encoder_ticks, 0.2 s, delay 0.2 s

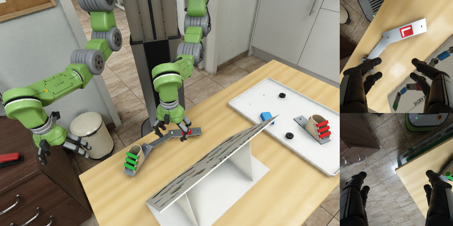R joints 20 8 68 32 126 140 16, 550 -365 125, 0 0 -100, 0 100 0, 126, tips 18 -74 147, 18 74 147, -18 74 147, -18 -74 147. L joints -22 1 58 57 65 -152 -26, 509 18 107, 1 -2 -100, 38 93 -1, 65, tips 18 41 146, 18 -41 146, -18 -41 146, -18 41 146. Torso joints 698. Base. Camera 988 15 713, -69 0 -72, 11 99 -10
2271,2143,2824,2416,3483,3640,2235,126,18,-74,147,18,74,147,-18,74,147,-18,-74,147,1794,2063,2705,2692,2784,313,1756,65,18,41,146,18,-41,146,-18,-41,146,-18,41,146,698,0,0,2048

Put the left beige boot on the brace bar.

2271,2143,2823,2417,3483,3639,2236,126,18,-74,147,18,74,147,-18,74,147,-18,-74,147,1925,1893,2830,2747,2827,259,1750,66,18,41,147,18,-41,146,-18,-41,146,-18,40,146,698,0,0,2048
